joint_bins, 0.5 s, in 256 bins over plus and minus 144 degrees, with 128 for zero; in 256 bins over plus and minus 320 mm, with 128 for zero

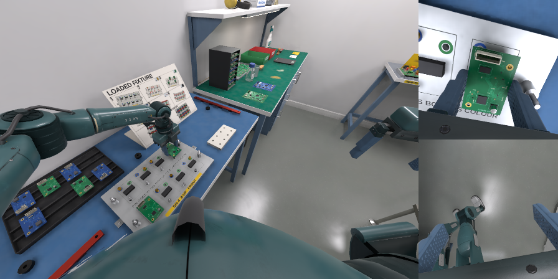R joints 101 103 -79 124 -80 109 -135, 266 -446 269, 0 0 -100, -39 -92 1, 110. L joints 84 21 -106 67 -88 71 -82, 550 126 38, -1 0 -100, 77 -63 -1, 51. Torso joints 457. Base. Camera 110 -8 537, 70 -7 -72, -10 -99 0

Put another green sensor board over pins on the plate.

128 128 128 128 128 128 128 255 128 128 128 128 128 128 128 96 128 128 128 128
